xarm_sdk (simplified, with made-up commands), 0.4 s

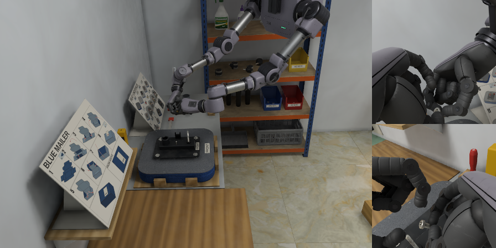R 691 -7 263, -14 70 -70, 99 9 -11, 0, tips 15 38 108, 21 50 110, 5 45 63, -12 43 56, -28 40 51. L 681 3 295, 18 -67 -72, -75 38 -54, 20, tips 16 -22 108, 23 -71 109, 5 -44 74, -11 -40 66, -27 -38 59. Base. Camera 1277 1406 1143, -34 -78 -52, -90 44 -7
right.set_servo_cartesian([690.6, -6.7, 262.8, -171.1, -45.1, 88.9])
right.set_gripper_position(0)
right.move_thumb(14.7, 37.6, 108.1)
right.move_index(21.1, 50.2, 110.1)
right.move_middle(5.0, 44.9, 62.6)
right.move_ring(-11.8, 42.8, 56.2)
right.move_little(-27.7, 39.9, 51.3)
left.set_servo_cartesian([680.6, 3.3, 294.6, -143.5, -25.9, -134.6])
left.set_gripper_position(178)
left.move_thumb(15.6, -22.2, 108.2)
left.move_index(23.1, -70.7, 109.5)
left.move_middle(5.0, -43.9, 73.7)
left.move_ring(-11.3, -40.0, 65.7)
left.move_little(-27.1, -37.9, 59.1)
base.move(0.0, 0.0, 0.0)

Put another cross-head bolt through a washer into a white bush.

right.set_servo_cartesian([691.0, -7.1, 262.5, -171.1, -45.0, 88.9])
right.move_thumb(15.9, 42.8, 105.6)
right.move_index(20.6, 42.7, 104.9)
right.move_middle(5.0, 45.0, 62.5)
right.move_ring(-11.6, 42.8, 56.1)
right.move_little(-27.5, 40.0, 51.3)
left.set_servo_cartesian([681.3, 4.2, 292.5, -143.0, -25.8, -133.8])
left.set_gripper_position(162)
left.move_thumb(15.6, -24.2, 108.2)
left.move_index(23.1, -68.7, 109.5)
left.move_middle(5.0, -43.9, 73.8)
left.move_ring(-11.5, -40.0, 65.8)
left.move_little(-27.2, -37.9, 59.2)
base.move(0.1, 0.0, 0.0)
